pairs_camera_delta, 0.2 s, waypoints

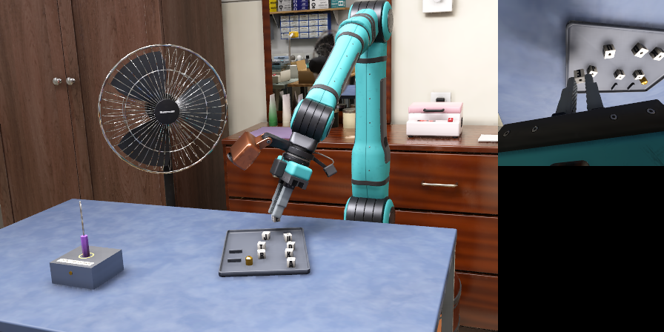R 62 103 1361, -37 93 8, 30 20 -93, 15. Base. Camera 470, -5 -97 -22

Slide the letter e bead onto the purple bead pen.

position x=-50 y=-26 z=-31 rotation rx=-0.2 ry=-6.3 rz=-1.6 grip=-15 | base forward=+0 left=+0 turn_left=+0.0
